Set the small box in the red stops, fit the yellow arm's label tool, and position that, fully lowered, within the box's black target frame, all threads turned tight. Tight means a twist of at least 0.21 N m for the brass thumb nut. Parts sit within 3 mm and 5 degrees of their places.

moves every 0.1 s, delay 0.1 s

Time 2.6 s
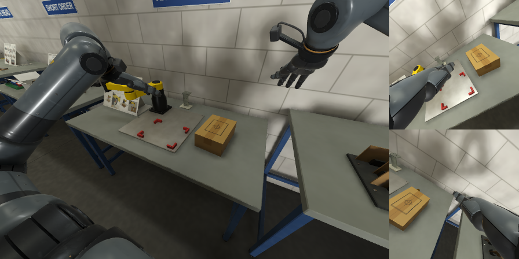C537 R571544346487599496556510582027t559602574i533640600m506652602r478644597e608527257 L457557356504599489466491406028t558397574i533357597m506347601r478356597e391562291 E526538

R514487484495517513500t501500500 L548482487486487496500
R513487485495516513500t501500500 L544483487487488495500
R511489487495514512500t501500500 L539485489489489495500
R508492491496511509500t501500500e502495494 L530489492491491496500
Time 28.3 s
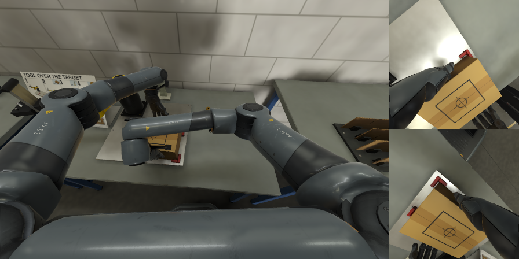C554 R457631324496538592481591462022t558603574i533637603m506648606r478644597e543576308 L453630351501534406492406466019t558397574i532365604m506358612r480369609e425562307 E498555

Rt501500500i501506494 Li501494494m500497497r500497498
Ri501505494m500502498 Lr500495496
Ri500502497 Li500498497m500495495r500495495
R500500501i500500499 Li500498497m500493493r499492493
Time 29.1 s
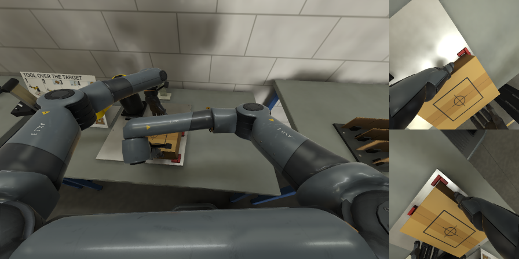C554 R457631326496538593481591462026t558603574i533639601m506653601r478644597e544575308 L453630349500533406491406467027t558397574i533359599m506348602r478357599e424562306 E498555

R500500509i500503495 L499500495r500499498
R500500507i500498501 L499500498
R500500506i500501498 L498500500i500498497r500499498
Ri500498502m500499501 L498500501r500499498
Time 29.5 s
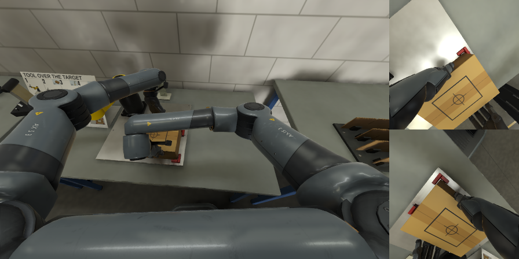C554 R457631327495539592481590461029t558603574i533643596m506654600r478644597e544575309 L453630348501534406491407466028t558397574i533358598m506347601r478356598e421561305 E498555

R500500502i500500498 L499501503r500499498
R500500497i500497501m500499502 L501501506i500498497r500499497
R499500493i500500497 L502500508i500498496r500499496
R500500491i500499498m500499501 L502499508r500500499
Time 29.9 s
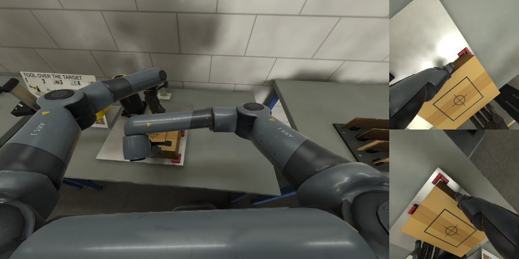C554 R457631327496538592481590462028t558603574i533642597m506653601r478644597e544575309 L453630350501534406491406467028t558397574i533358598m506347601r478357599e424562306 E498555

Ri500501499m500501499 L501500505i500498497r500499498
R500500497i500501501m500501498 Li500498498r500499500
Rm500500499 Li500497497
Li500498497
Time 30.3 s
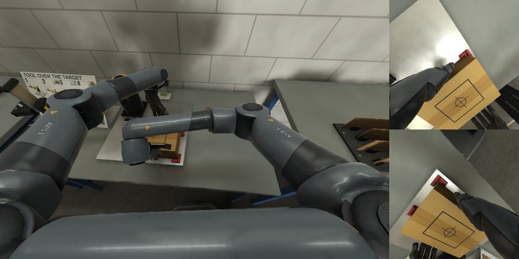C554 R457631325496537593481591463028t558603574i533643596m506653601r478644597e543575308 L453630352501533406491406467028t558397574i533358598m506347601r478355596e428563307 E498555

L500499500i500498497
hold
Li500498498r500500499
hold
R500495499 L500496501i500498497r500500499
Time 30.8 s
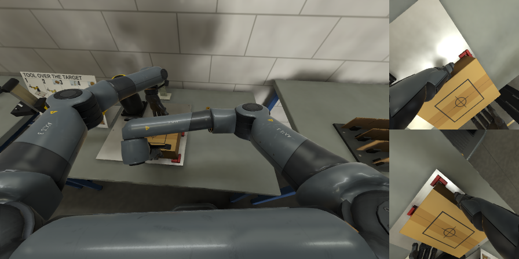C554 R457631325496537593481591463028t558603574i533643596m506653601r478644597e543575308 L453630352501533406491406467028t558397574i533358597m506347601r478356597e428563307 E498555

R500487497 L500488503
R500475495 L500474505i500500499e498485502
R500460495 L500460504i500501501e492478500
R505454500499497498500 L501453501502502499500r500500501e486473499
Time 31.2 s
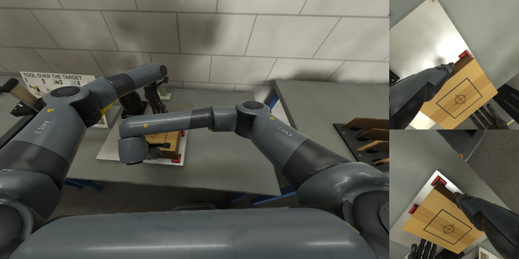C555 R457625323496538593481591462028t558603574i533643596m506653601r478644597e543573309 L453624353501533406491406467029t558397574i533356595m506347601r478356596e427560308 E498555

R513459506498493495500 L501454498504504498500e480474494
R523471514496488492500 L502461496507507495500
R534484522495483488500 L504470494509510492500
R541493527494479485500 L505477493511512491500
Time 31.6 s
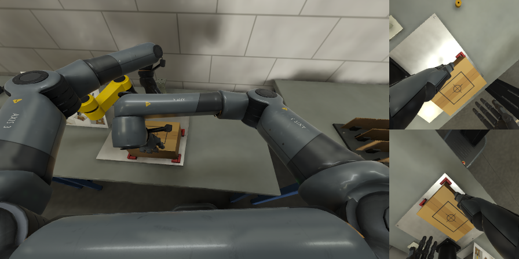C554 R462609326488541590491590458028t558603574i533643596m506653601r478644597e550565313 L453606353496540408485409461028t558397574i533357596m506347601r478356597e419550306 E498555

R544497529493478484500 L506480493512513491500
R543499529492477483500 L505481492513513490500
R543499529492477483500 L504481491513513490500
R543499529493477483500 L504481491513513490500
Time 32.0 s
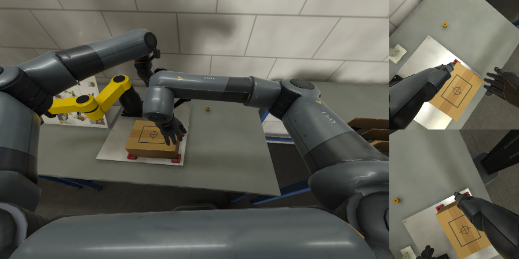C554 R479607337471555579527584452028t558603574i533643596m506653601r478644597e568559313 L455597350486557419465421450028t558397574i533357596m506347601r478356597e409544300 E498555

R543499529493477483500 L504481491512513490500
R542499529492477484500 L504482491512513491500e483491485
R542498530492477484500 L504482491512513491500e483490483
R542498529493477483500 L505481491513513490500
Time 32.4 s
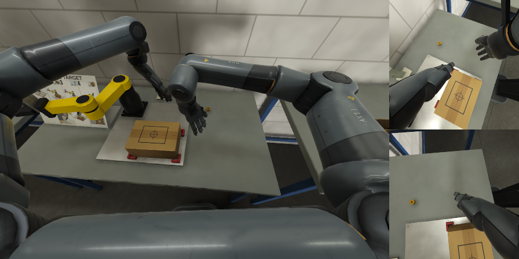C554 R497607349462571560561568459028t558603574i533643596m506653601r478644597e581553311 L457590347480574436445437445028t558397574i533357596m506347601r478356597e400541294 E498555

R541498529493476483500 L504481491513513490500
R540498529493476483500 L503482491512513490500
R541499529492477483500 L503482491512513490500
R540499528492477484500 L504482492512513490500
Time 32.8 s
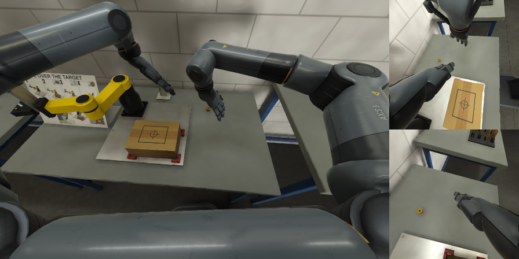C554 R515607361464585538586546479028t558603574i533643596m506653601r478644597e586547309 L459582344481588456426457447028t558397574i533357596m506347601r478356597e393537286 E498555

R540499528493477484500 L503483491512513490500
R540498528493477484500 L503483491512513490500
R540499528493477483500 L503482491512513490500
R539499528493477484500 L503483491512513491500
